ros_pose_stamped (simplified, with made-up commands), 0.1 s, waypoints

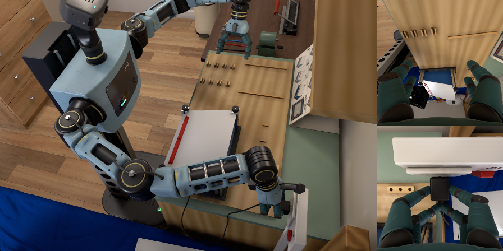R 671 -259 957, 28 0 -96, 0 -100 0, 27, tips 18 -22 130, 19 21 130, -19 7 126, -19 -4 125. L 442 326 1014, -4 -36 -93, 99 -13 1, 99, tips 19 58 131, 19 -58 131, -19 -58 131, -19 58 131. Base. Camera 588 -626 1793, -23 56 -79, 96 27 -9
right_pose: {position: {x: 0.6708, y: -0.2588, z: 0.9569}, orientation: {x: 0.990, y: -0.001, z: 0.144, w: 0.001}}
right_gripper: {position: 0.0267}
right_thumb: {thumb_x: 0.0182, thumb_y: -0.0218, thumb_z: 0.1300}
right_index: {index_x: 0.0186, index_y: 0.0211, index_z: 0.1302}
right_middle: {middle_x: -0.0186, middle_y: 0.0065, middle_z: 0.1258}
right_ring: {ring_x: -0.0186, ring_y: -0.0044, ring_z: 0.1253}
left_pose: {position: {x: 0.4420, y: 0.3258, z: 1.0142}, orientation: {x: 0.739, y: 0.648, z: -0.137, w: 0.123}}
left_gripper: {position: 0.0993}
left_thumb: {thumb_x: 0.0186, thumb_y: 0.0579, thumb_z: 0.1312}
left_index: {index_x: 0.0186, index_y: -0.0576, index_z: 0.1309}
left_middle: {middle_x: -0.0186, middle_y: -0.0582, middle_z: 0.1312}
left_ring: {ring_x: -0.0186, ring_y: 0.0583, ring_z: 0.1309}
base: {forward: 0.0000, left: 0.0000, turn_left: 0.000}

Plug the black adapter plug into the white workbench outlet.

right_pose: {position: {x: 0.6818, y: -0.2589, z: 0.9555}, orientation: {x: 0.989, y: -0.002, z: 0.148, w: -0.001}}
right_gripper: {position: 0.0126}
right_thumb: {thumb_x: 0.0186, thumb_y: 0.0097, thumb_z: 0.1140}
right_index: {index_x: 0.0186, index_y: -0.0245, index_z: 0.1002}
right_middle: {middle_x: -0.0186, middle_y: -0.0220, middle_z: 0.1045}
right_ring: {ring_x: -0.0186, ring_y: 0.0221, ring_z: 0.1052}
left_pose: {position: {x: 0.4439, y: 0.3265, z: 1.0132}, orientation: {x: 0.738, y: 0.650, z: -0.136, w: 0.121}}
left_gripper: {position: 0.0990}
left_thumb: {thumb_x: 0.0186, thumb_y: 0.0582, thumb_z: 0.1311}
left_index: {index_x: 0.0186, index_y: -0.0579, index_z: 0.1309}
left_middle: {middle_x: -0.0186, middle_y: -0.0586, middle_z: 0.1312}
left_ring: {ring_x: -0.0186, ring_y: 0.0586, ring_z: 0.1313}
base: {forward: 0.0001, left: -0.0007, turn_left: 0.001}
